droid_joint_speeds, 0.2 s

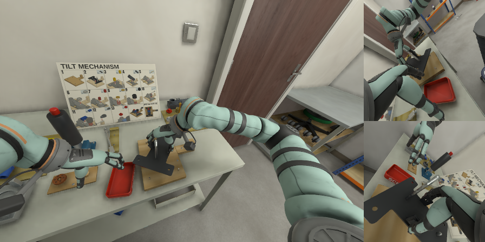R joints 70 68 -42 124 99 -78 37, 494 -127 96, 3 -1 -100, 58 81 1, 62, tips 12 1 105, 20 76 105, 6 75 105. L joints 83 62 -53 123 111 -74 21, 444 56 111, 0 0 -100, -20 98 0, 81, tips 13 10 103, 18 -89 104, 3 -90 105. Torso joints 135. Base. Head -25 25. Camera 225 -40 463, 66 -39 -64, -41 -90 12

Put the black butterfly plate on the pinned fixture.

[-0.06, -0.10, 0.04, -0.24, 0.44, 0.05, -1.01, 0.41, 0.000, 0.000, 0.000, 0.000, 0.000, 0.000, 0.000, 0.000, 0.000, 0.00, 0.00, 0.00, 0.00, 0.00, 0.00, 0.00, 0.00, 0.000, 0.000, 0.000, 0.000, 0.000, 0.000, 0.000, 0.000, 0.000, 0.000, 0.000, 0.000, 0.00, 0.00, 0.00]
